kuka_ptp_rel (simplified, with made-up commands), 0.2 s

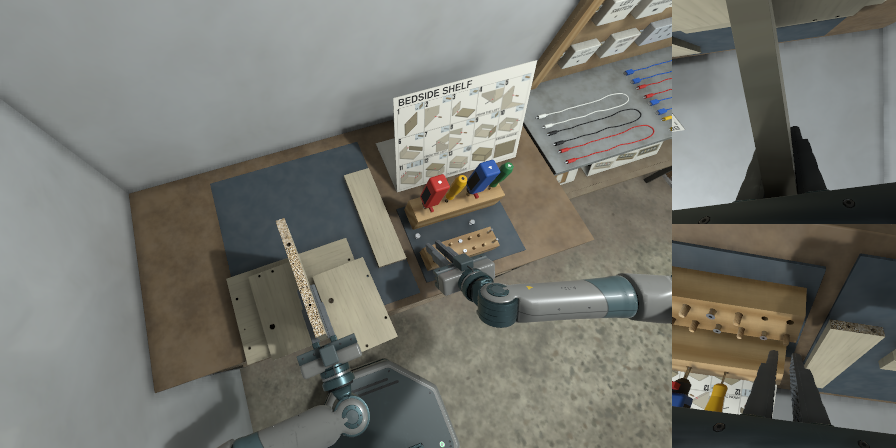R joints 38 51 -84 122 -2 -71 87, 551 -247 943, 71 0 -71, 0 100 0, 16. L joints 26 31 -90 117 116 90 -86, 524 111 1048, 100 5 0, -5 100 0, 18. Torso joints 929. Base. Camera 394 89 1810, 33 -11 -94, -32 -95 0

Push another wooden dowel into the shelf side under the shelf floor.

R: PTP_REL {A1 -0.39, A2 -0.48, A3 -0.87, A4 -1.64, A5 -1.19, A6 1.12, A7 1.00}
L: GRIP(0.0)
